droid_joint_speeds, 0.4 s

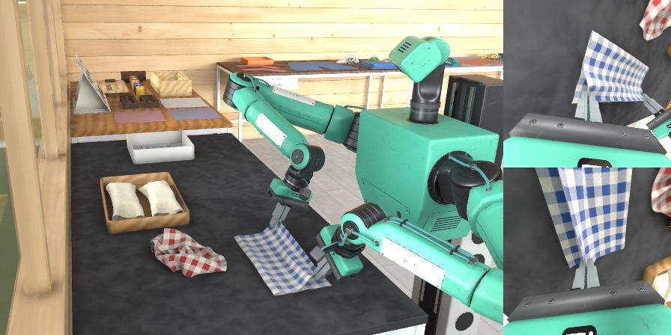R joints 109 28 -108 137 -102 86 19, 413 -106 37, 34 -14 -93, 94 3 34, 2. L joints 66 68 -68 139 88 -63 -104, 411 170 36, 14 -54 -83, 11 -83 55, 2. Torso joints 493. Base. Camera 905 1086 649, -31 -89 -33, -95 32 2

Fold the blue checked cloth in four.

[-0.05, -0.03, -0.03, 0.07, -0.09, 0.00, 0.12, 1.00, -0.03, 0.00, -0.05, 0.10, -0.19, -0.03, 0.08, 0.99, 0.000, 0.000, 0.000, 0.000]
